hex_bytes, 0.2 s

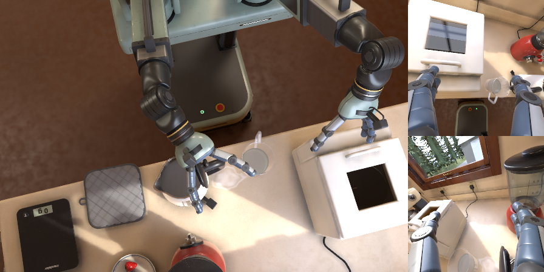R 44 839 51, 59 33 -73, -80 29 -52, 126, tips 0 -75 146, 12 74 147, -12 74 147. L 340 871 169, -5 83 -55, -95 -21 -22, 126, tips 0 75 145, 12 -74 147, -12 -74 147. Camera 1192, 0 98 20, 100 0 0

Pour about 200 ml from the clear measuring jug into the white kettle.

7E26C58566F37A88170008008008008008008008008008007F77D479F7DC94193B000800800800800800800800800800
